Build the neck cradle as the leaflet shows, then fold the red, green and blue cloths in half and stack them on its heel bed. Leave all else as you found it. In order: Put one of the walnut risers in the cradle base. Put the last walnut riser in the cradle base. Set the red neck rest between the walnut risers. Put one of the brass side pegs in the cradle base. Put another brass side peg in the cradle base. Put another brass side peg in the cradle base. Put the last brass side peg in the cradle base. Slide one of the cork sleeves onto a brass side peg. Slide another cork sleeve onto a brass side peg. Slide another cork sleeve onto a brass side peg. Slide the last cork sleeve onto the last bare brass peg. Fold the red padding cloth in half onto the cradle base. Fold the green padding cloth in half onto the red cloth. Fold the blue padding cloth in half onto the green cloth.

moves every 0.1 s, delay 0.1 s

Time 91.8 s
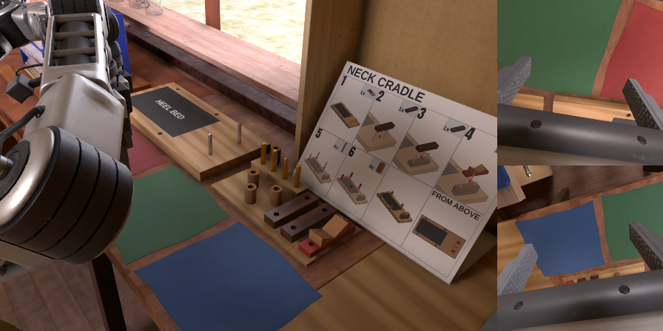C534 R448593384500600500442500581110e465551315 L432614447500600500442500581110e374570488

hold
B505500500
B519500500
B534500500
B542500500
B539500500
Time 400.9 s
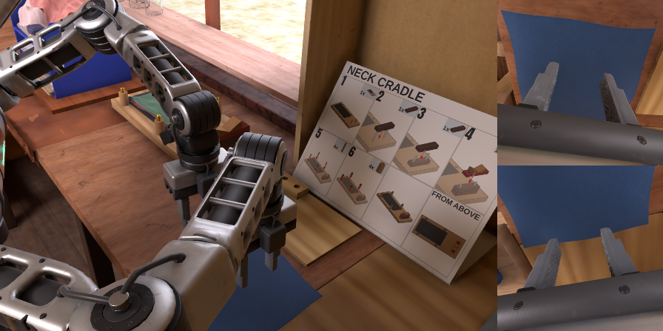C534 R503635372500600500579500561048e478580304 L479635403499600500587500550050e434561455

R500517500 L500517500500501500500e503505498
R500517500 L500518500e502505498
R500518500 L500518500
R500518500 L500517500500501499500
R500517500 L500517500
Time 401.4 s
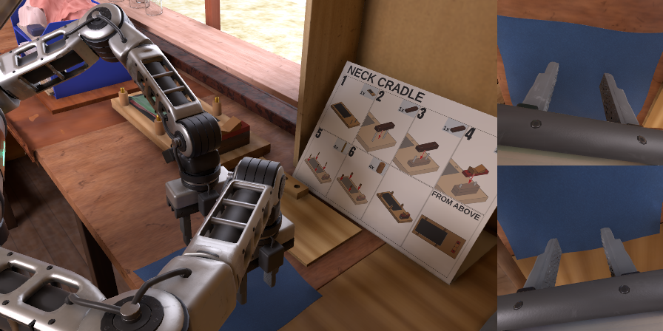C534 R503644371500600500579500561048e479583304 L479644403499600500587501549050e435564454

R500517500 L500518500
R500516500 L500517500
R500514500 L500514500
R499511500 L500510500500501500500e502503497
R500508500 L501508501e501501497
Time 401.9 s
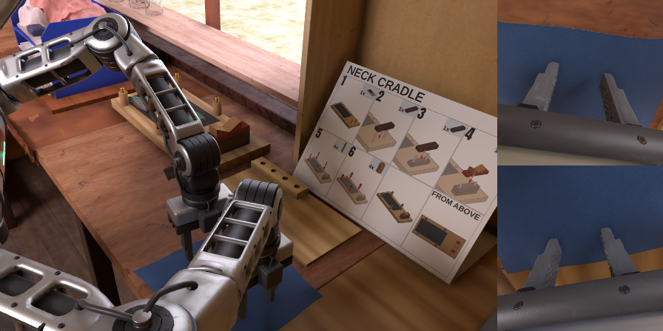C534 R503653371500600500579500561048e479587304 L479653403500600500587500549050e437568453

R500504500
hold
hold
R500500500
R500501500 L500501500
R500503500 L500503500
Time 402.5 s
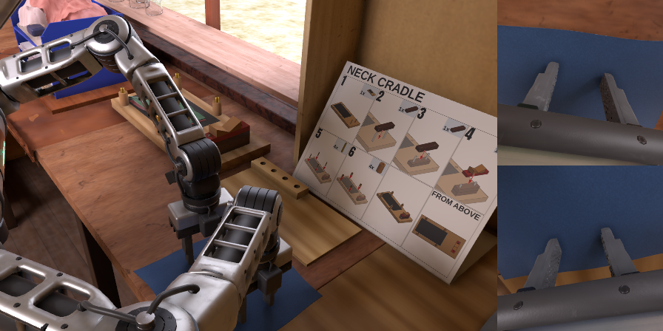C534 R503655371500600500579500561048e479587304 L479655403500600500588500548050e437568452

R500504500 L500504500
R500503500 L500503500
R500502500 L500503500
R500503500 L500503500
L500504500
hold
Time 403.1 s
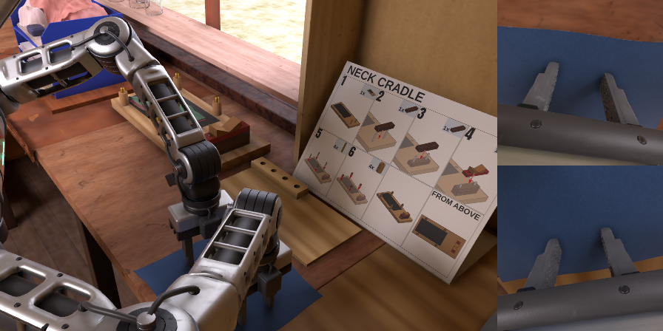C534 R503656371500600500579500561048e479588304 L479656403500600500588500548050e438569452

hold
R500503500500500500495 L500503500500500500492
hold
L500503500
hold
R500503500500500500495 L500503500500500500496
hold
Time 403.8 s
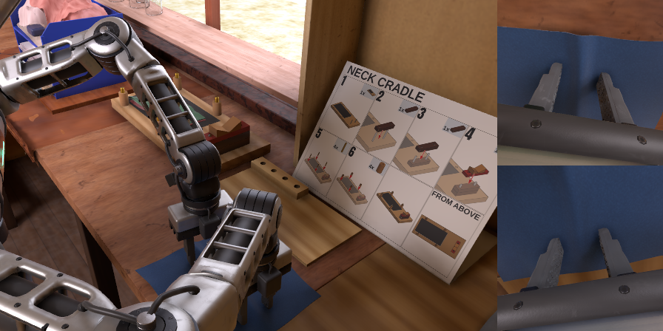C534 R503656371500600500579500561039e480588304 L479656403500600500588500548039e438569452

R500503500500500500494 L500503500500500500494
hold
R501503500500500500495 L500503500500500500495
hold
R500503499500500500495 L500504501500500500495
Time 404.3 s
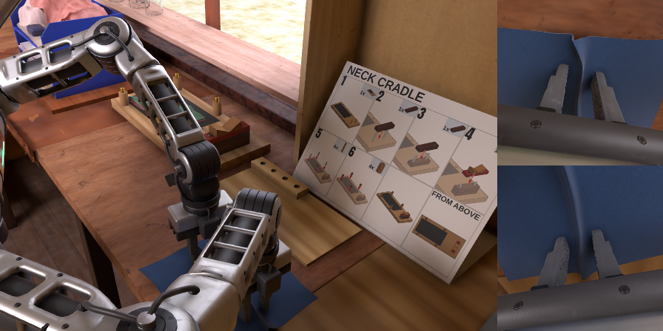C534 R503656372500600500579500561029e480588305 L479656403500600500588500548029e438569452

hold
R501503499500500500494 L500503501500500500494
hold
R501504500500501500495 L500503501501500501495
hold
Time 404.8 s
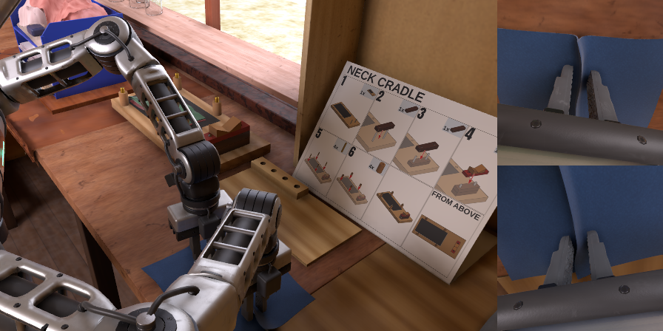C534 R503656371500600500579500561014e479588304 L479656403500600499588500548014e438569452

R501503499500500500495 L500504501500500500495
hold
R500503499499500500495 L500504501500500500495
L500504501501500501495
R500504500
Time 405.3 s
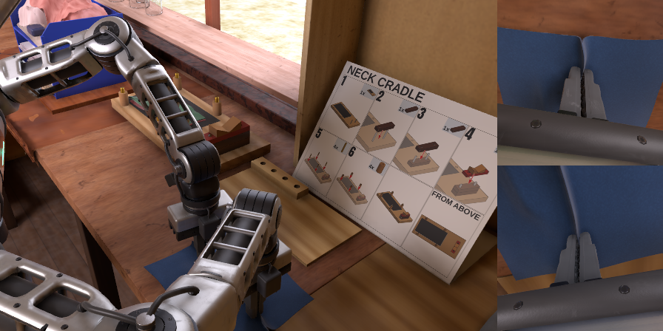C534 R503656371500600500579500561002e479588304 L479656403501600499588500548002e438569453

hold
L500503500500500500500
L500504500
R500503499
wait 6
R500504499
hold
R500504499500500501500
hold
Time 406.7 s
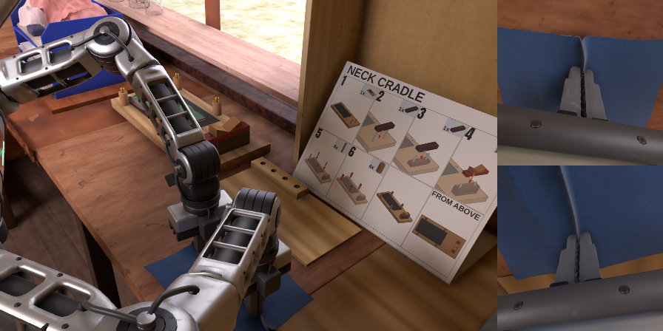C534 R503656371501600500579500561002e480588304 L479656403500600500588500548002e438569452

R500503499
hold
hold
hold
R500504500
hold
hold
R500503499
hold
hold
hold
hold
hold
R500504499
hold
hold
R500503499
hold
hold
hold
R500504500
hold
hold
R500503499
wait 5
R500504499
hold
hold
hold
R500503499
hold
hold
hold
R500504500
hold
hold
R500503499 L500503500
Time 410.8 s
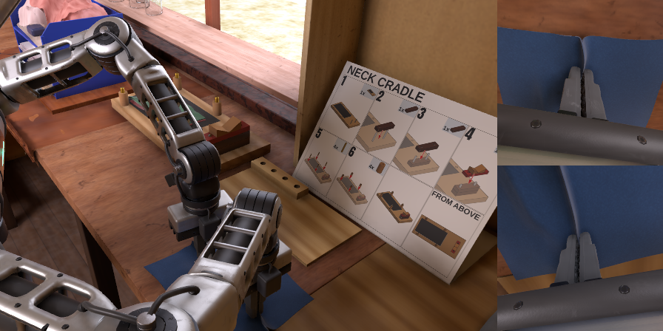C534 R503656372500600500579500561002e480588305 L479656403500600500588500548002e438569452

R500502499 L500501500
R500500499 L500500500
R500498500 L500498501
R500495500 L500495501
R500493500 L500492500
R500490500 L500490500
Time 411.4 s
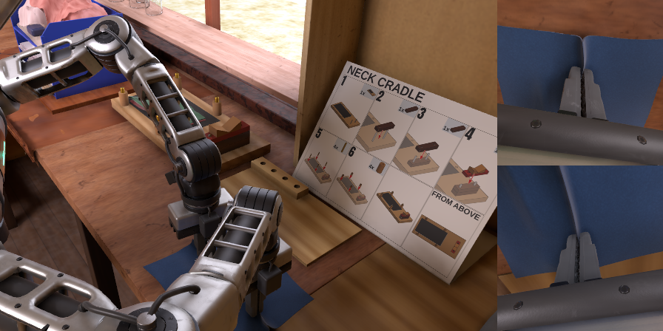C534 R503654371500600500579500561002e479588304 L479654403500600500588500548002e437569453

R500487500 L500488500
R500486500 L499487500
R500487500 L499487500
R500488500 L500487501
R500488500 L500487501
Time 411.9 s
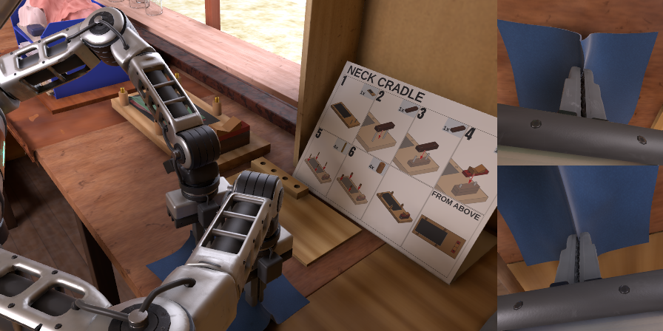C534 R503648372500600500579500561002e479586304 L479648403500600500588500548002e436565453

R501488500 L500488500
R501487500 L500488500
R500487500 L500488500
R499488500 L500487500
R500488500 L500487500
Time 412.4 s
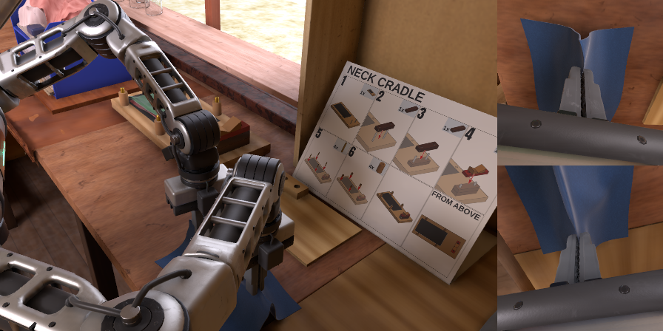C534 R503641372500600500579500561002e479583304 L479641403500600500588500548002e434562454

R500488500 L500488500
R500488500 L500488500
R500487500 L500488501
R500487500 L500487501
R500488500 L500487500
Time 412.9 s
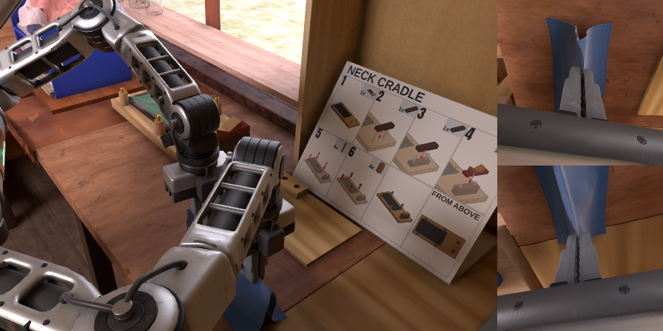C534 R503634372500600500579500561002e478581304 L479634403500600500588500548002e433559454

R500488500 L500488500
R500487500 L500488500
R500487500 L500487500
R500488500e499492501 L499487500
R500488500 L499488500
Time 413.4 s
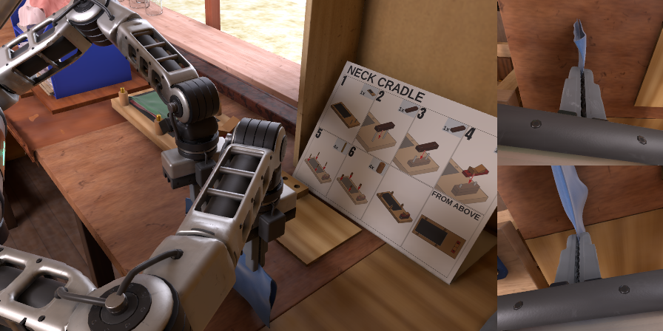C534 R503627372500600500579500561002e478579304 L479627403500600500588500548002e431556454

R500487500 L500488500
R500488500 L500488501
R500488500 L500487501
R500487500 L500487500
R500487500 L500488500
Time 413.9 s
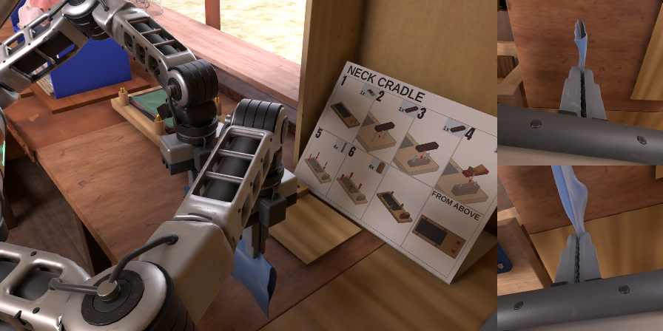C534 R503620372500600500579500561002e478575305 L479620403500600500588500548002e429553454

R500488500 L500489500
R500490500 L500490500
R500492500 L500492500
R500495500 L500494500
hold
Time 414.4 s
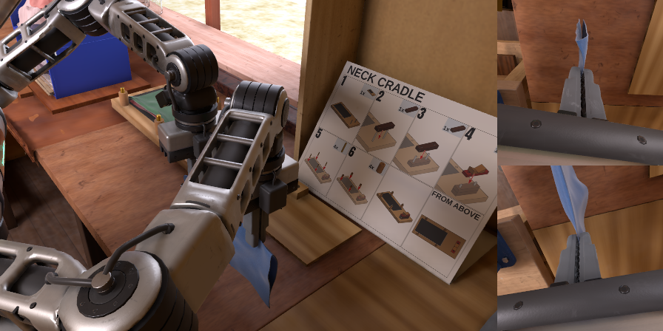C534 R503615372500600500579500561002e478574305 L479615403500600500588500548002e429551454

R500499500
hold
hold
hold
hold
hold
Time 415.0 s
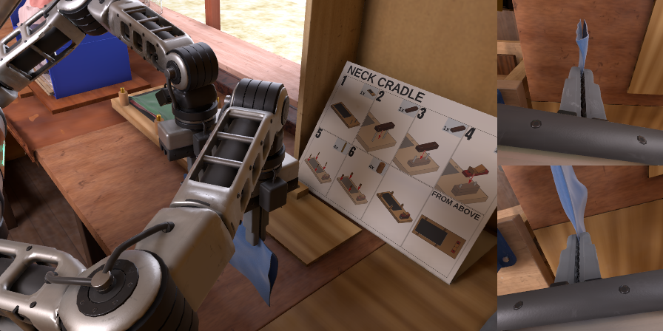C534 R503615372500600500579500561002e478573306 L479615403500600500588500548002e428551454

hold
hold
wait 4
B500500505
B500500515
B500500527
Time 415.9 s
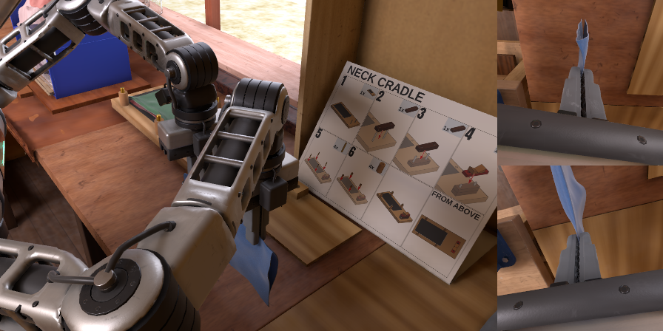C534 R503615373500600500579500562002e478573306 L479615404500600500587500549002e428551454

R500500501 L500500502 B500500540
R500500501 B500500551
B500500561
R500500501 L499500501 B500500568
R500500501 B500500573
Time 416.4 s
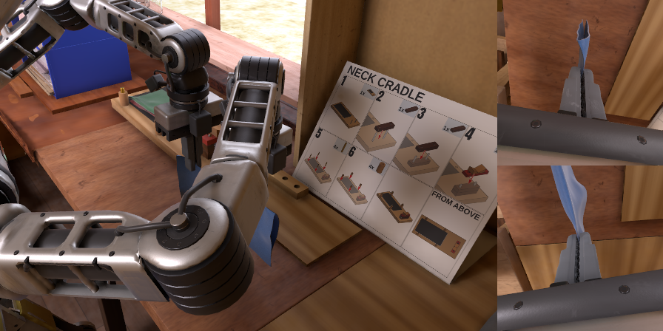C534 R502615399500600500564500577002e492573329 L472615424500600500575500566002e412551463

B500500576
B500500577
B500500575
B500500570
B500500563
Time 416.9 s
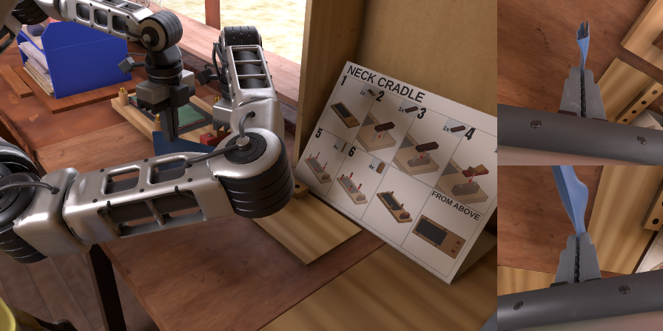C534 R494615430500600500543500590002e501573356 L459615447500600500556500583002e393551469

B500500554
B500500544
R501500499 B500500532
L501500499 B500500519
hold
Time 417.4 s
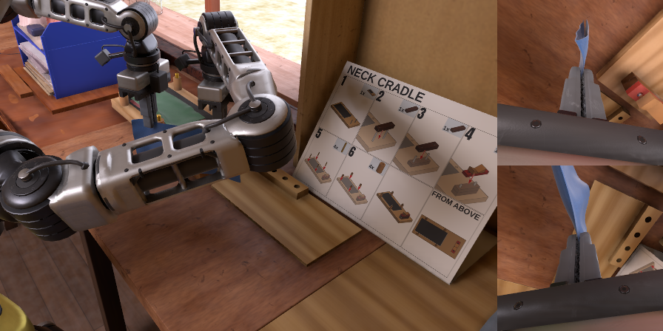C534 R485615449500600500527500596002e504573380 L447615459500600500542500591002e376551470

R501500499 L501500499
hold
hold
hold
L500500500
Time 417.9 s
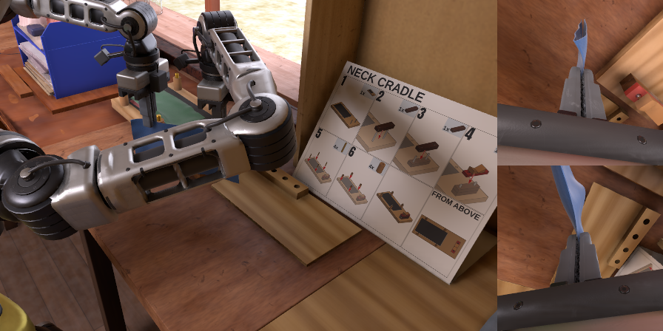C534 R485615449500600500526500596002e504573381 L447615459500600500541500591002e376551470

hold
hold
hold
hold
hold
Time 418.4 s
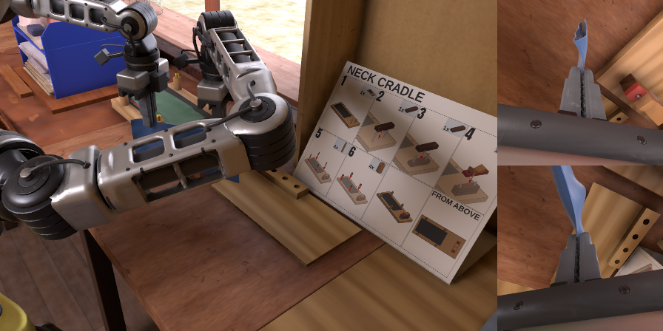C534 R485615449500600500526500596002e504573381 L447615459500600500541500591002e376551470

hold
hold
hold
hold
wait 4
R498499502500501500500 L498499503
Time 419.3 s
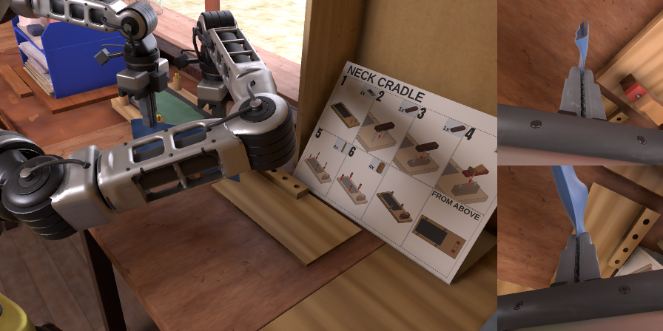C534 R485615449500600500526500596002e504573381 L447615459500600500541500591002e376551469

R495499504501502500500 L495499506501501500500
R491498507502502499500 L492498511501502499500
R488497509502503499500 L490497514502503499500
R486496511502504500500 L489496516502504499500
R486496512502505500500 L488496517502504500500
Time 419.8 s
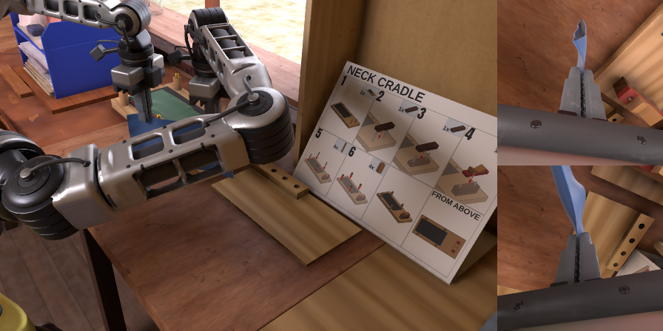C534 R480613453500600503531497595002e503572385 L443613465501600502545497589002e371550472

R485496512502505499500 L487496518502503500500
R485495512502504499500 L487496518502503499500
R485495512503504500500 L487495518502504499500
R485496513503505500500 L488496518503504499500
R485496512503505499500 L488496518503503499500
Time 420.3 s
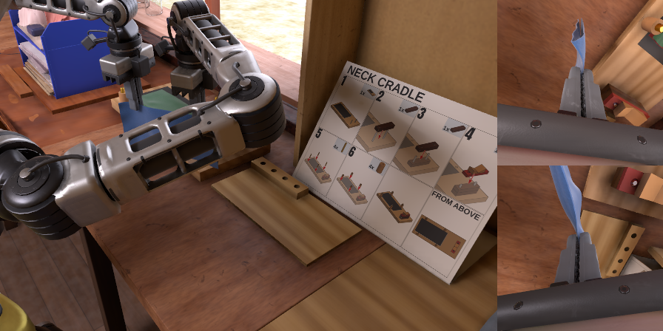C534 R473611459502600506539494592002e501570390 L437611474503600506550494586002e364549476

R485496512502504499500 L487496517502503500500
R485496512502504499500 L487496518502504500500
R485496513503505500500 L487496518502504499500
R485496513503505500500e491492512 L487496518502503499500
R485496512502504499500 L488496518503503499500
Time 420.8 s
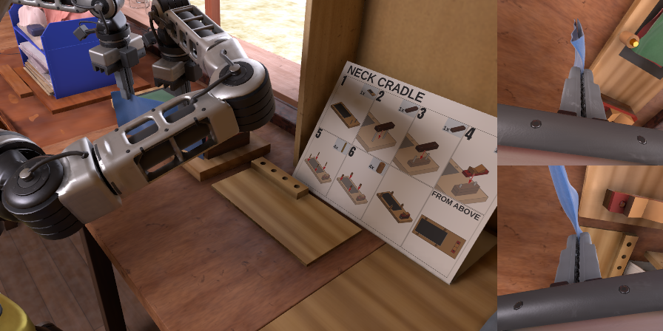C534 R464609466503599511547489588002e497568397 L430609484505599509556489582002e356549479

R485496512502504499500 L488496518503504499500
R484496513503504499500 L487496518502503499500
R484496514503504499500 L487496518502503499500
R484496513502504499500 L487497518502503499500
R484497513502504499500 L488497518502503499500
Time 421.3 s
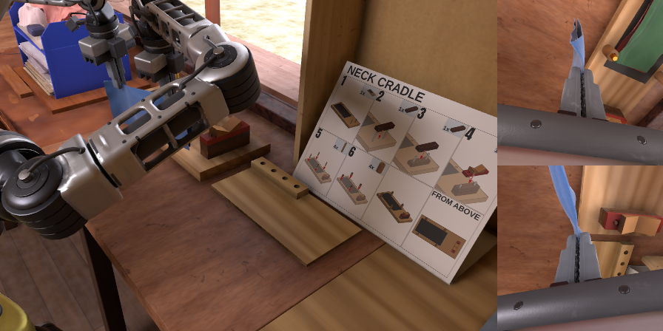C534 R455607473507599514554484583002e491564406 L422607495508599514561484578002e346550482

R484497513502504499500 L488497518502503499500
R485496513502504499500 L488496518502503499500
R485496513502504499500 L488496518502503499500
R485497514502505499500 L488496518502503499500
R485497514503504499500 L488497518502503499500
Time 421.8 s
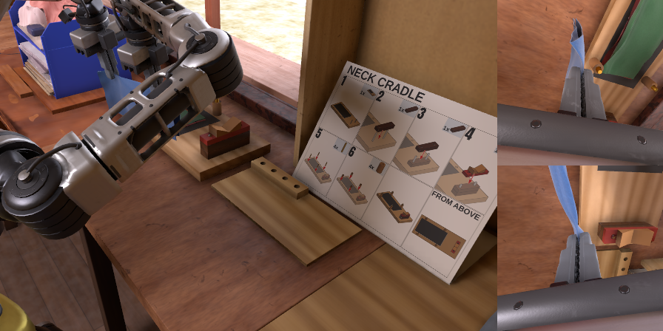C534 R448605480510598517559481579002e485562412 L417605503511598516565481574002e340551483

R486497515503504499500 L489497519502504499500
R488497516503505499500 L491497520502504499500
R490498517503504499500 L493497521503503498500
R493498518503504498500 L495498522504502497500
R495498519505503496500 L498498523505502496500
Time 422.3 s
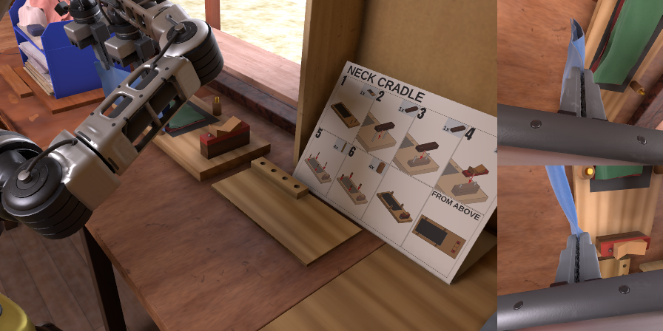C534 R441604488513597521564476573002e477560419 L412604514515597520568476569002e334553485

R497498519507502495500 L501499523506502496500
R500499520507502495500 L503499523507501495500
R502499520507502495500 L505499523508500495500
R503499520507502495500 L506499523507501495500
R504499520507502495500 L507500523507501495500
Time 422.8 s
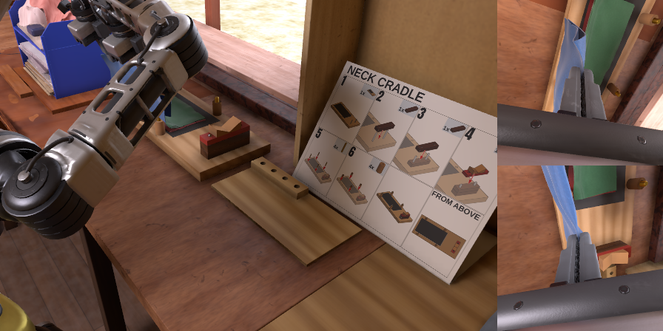C534 R441603499523592531565462566002e470559423 L413603527523592530567462564002e332556486

R505500520507501495500 L508500523507501495500e501502501
R505500520507501495500 L508500523507501495500
R505500519507502496500 L508499522507501495500
R505499520507502496500 L507499522507501495500
R506500520507501495500 L508499522507501495500
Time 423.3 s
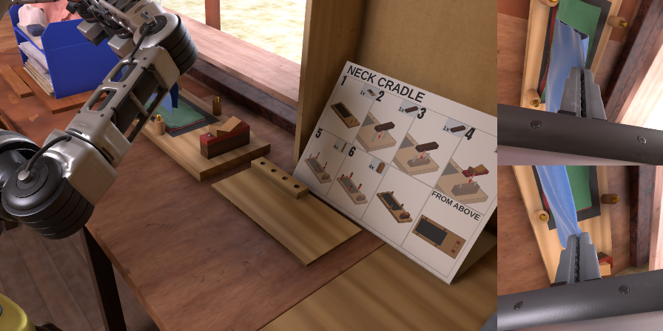C534 R444603510532586541563449558002e466560426 L417603539532585541564449557002e333558487

R506500519507501495500 L508500522507501494500
R506501518507502495500 L509501522507501494500
R508501518507502495500 L510501521507500495500
R508502518507501495500 L511502521507500495500
R510503517507501495500 L512503520506500495500
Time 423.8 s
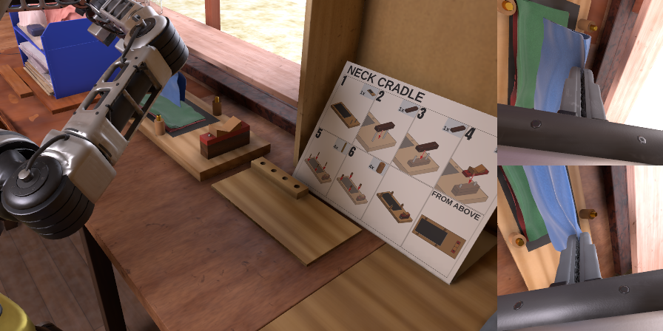C534 R447603520540577550559436549002e461562429 L422603550541576550559436549002e335562489

R511504517506501495500 L512504519506500495500
R512505517506500495500 L513505518506500495500
R513506516505499495500 L514507516505499495500
R513507514505499495500 L515507515505499495500
R513508513505499495500 L515507515505499495500
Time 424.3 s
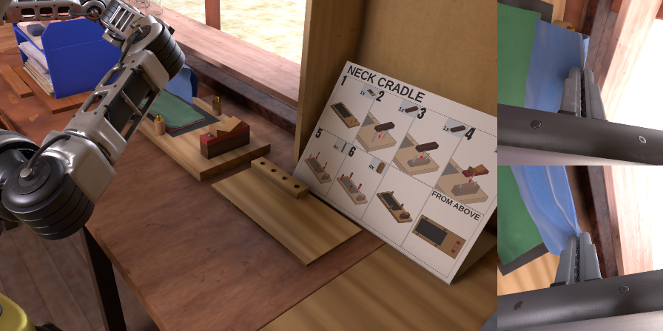C534 R454606529547567558553426542002e459566432 L430606560547567558553426542002e341567491

R514508513505499495500 L515507514505499495500
R514507512504499496500 L514507513504499496500
R512506510504499496500 L513507511504499496500
R509504508503500497500 L510505509503500497500
R506503505502500498500 L506504506502500498500
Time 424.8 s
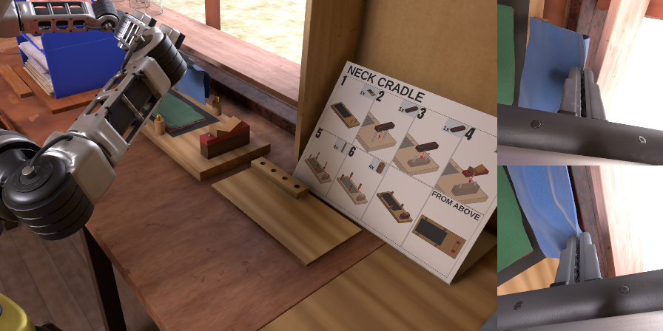C534 R461610535551558563546419537002e459570434 L437610567551558563546419537002e349572492

R503502503 L503501503
hold
R500500500 L500500501
hold
L500500500
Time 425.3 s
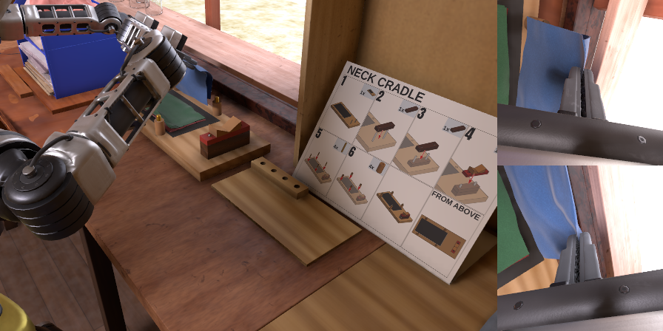C534 R462610536552557564545418536002e459571434 L439611568552557564545418536002e350574492

hold
hold
hold
hold
hold
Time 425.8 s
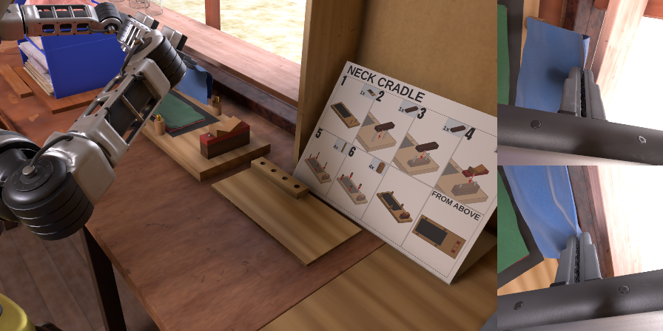C534 R462610536552557564545418536002e459571434 L439611568552557564545418536002e350574492

hold
hold
hold
hold
hold
R500502500 L500501500
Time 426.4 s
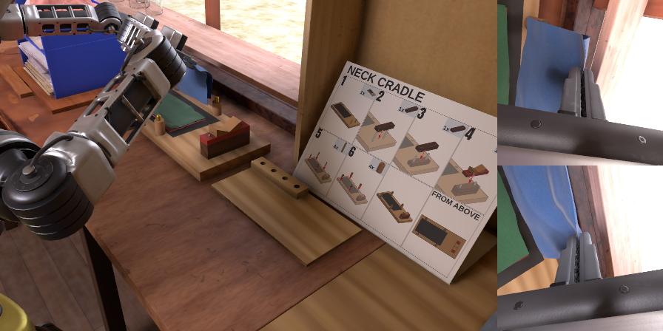C534 R462610536552557564545418536002e459571434 L439611568552557564545418536002e350574492

R501503500 L501503501
R501506500 L501506501501499500500
R501507500 L501507501
R501508500 L501508500
R501509500501500499500e499500500 L500509500
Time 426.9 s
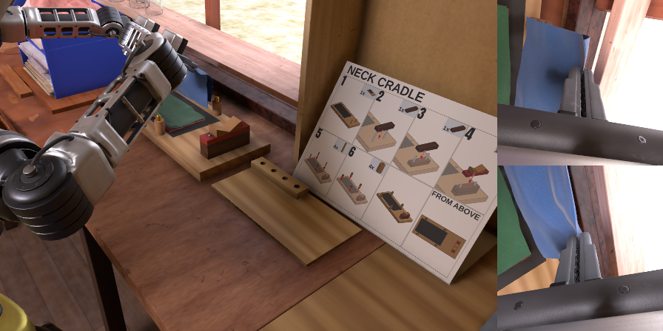C534 R462613536552557564545418536002e459572434 L439613568552556564545418536002e351575492

R501510500 L500510500e501501500
R500509500500500500500 L500510501e501501499
R499510499499500501500 L500509500e501502500
R499510498499501501500 L499510499499501501500e499504501
R498510498499501501500 L498510499498501501500e499504501
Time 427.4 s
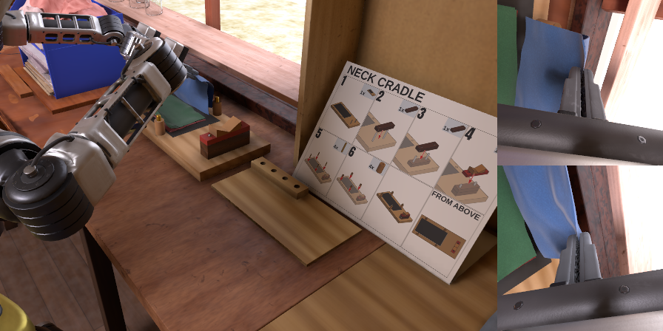C534 R462618536552557564545418536002e459574435 L439618568552556564545418536002e352576492

R498509498498501501500 L497510499
R497509498 L496509498499500501500
R496508498498501501500 L496508497498501501500
R495509497498501501500 L495508497498501502500
R495508496497501502500 L495508497497501502500
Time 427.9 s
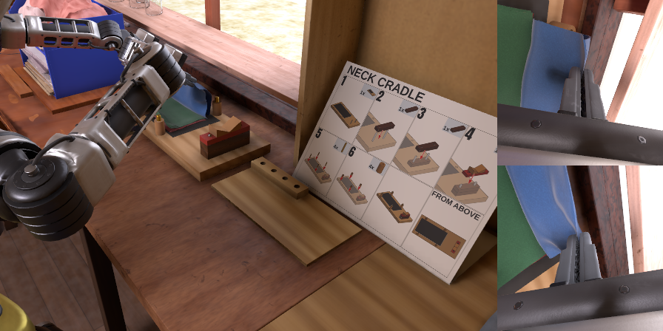C534 R460624535552560561547421538002e458576436 L437624567552560561547421538002e350578493

R495508495497501502500 L494507496497501502500
R495507496497501502500 L494507495497501502500
R494507496497501502500 L493507495497501502500
R494506495497502502500 L493507495497501502500
R494506495497502502500 L494507495497502502500
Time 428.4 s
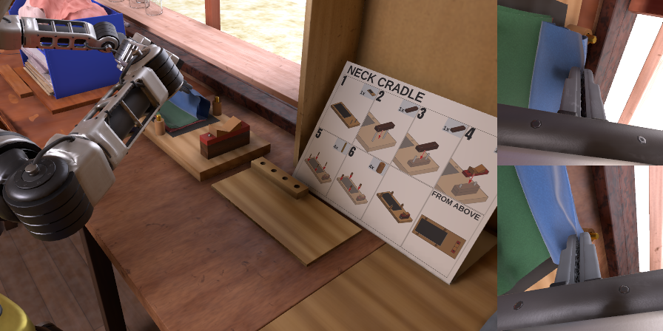C534 R458627533551565557551424541002e457577436 L434627564551565557551424541002e347578494

R494507495497501502500 L494507496497501502500
R494507496497501502500 L493507496497501502500
R494507496497501501500 L493507495497501502500
R493506495497501502500 L493506495497501502500
R493506495496501503500 L493506495496501502500
